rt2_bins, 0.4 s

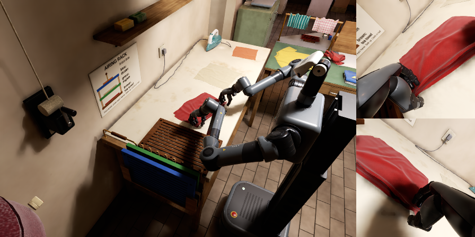R 463 -301 875, -7 2 -100, 96 -26 -7, 30, tips 17 24 123, 26 70 125, 6 70 124, -15 70 121. L 541 -31 870, -13 4 -99, -96 25 14, 30, tips 17 -23 123, 26 -70 124, 6 -70 125, -15 -71 121. Base. Camera 169 935 1885, 35 -64 -69, -88 -48 0

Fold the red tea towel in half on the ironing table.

0 128 128 128 128 128 128 175 128 128 128 128 128 128 128 128 128 128 128 128 124 129 129 128 128 128 175 128 128 128 128 128 129 128 128 128 128 128 128 128 128 128
